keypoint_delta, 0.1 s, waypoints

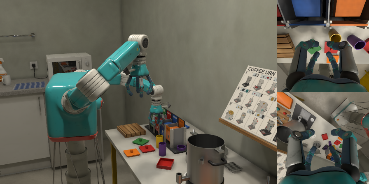R -1 306 1219, 0 100 0, -17 0 99, 60, tips 0 -37 123, 36 0 123, 0 36 123, -36 0 123. L 99 640 1736, -1 100 1, 90 1 -43, 32, tips 0 23 123, 23 0 123, 0 -22 123, -22 0 123. Base. Camera 784, -1 24 97, 100 2 0

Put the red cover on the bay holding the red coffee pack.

R500500500499500504501500495t500500500i500500500m500500500r500500500 L448548438500501500500500500t500500500i500500500m500500500r500500500 B500500500
